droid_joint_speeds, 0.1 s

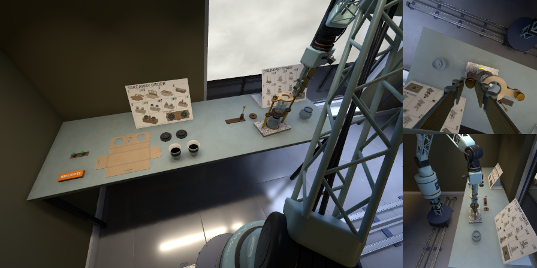R joints 40 47 77 0 56 -53, 737 -587 299, 0 0 -100, -22 98 0, 36. Torso joints 220. Base. Camera 56 191 847, 64 -16 -75, -24 -97 0

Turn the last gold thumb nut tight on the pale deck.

[0.00, 0.00, 0.00, 0.00, 0.01, -1.51, 0.79, 0.000, 0.000, 0.000, 0.00]
